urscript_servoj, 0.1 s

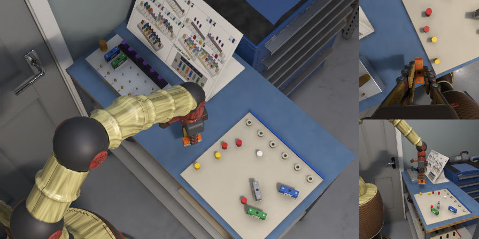R joints -10 8 30 98 -1 43 28, 547 85 126, 1 -1 -100, -30 -95 1, 17. Torso joints 250. Camera 185 -400 1658, 22 33 -92, 80 -60 -3
servoj([-0.1669, 0.1379, 0.5165, 1.7189, -0.0155, 0.7579, 0.4809])
rq_move(222)
set_torso([0.250])

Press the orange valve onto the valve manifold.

servoj([-0.2660, 0.1550, 0.5038, 1.6910, 0.0013, 0.7826, 0.5075])
rq_move(254)
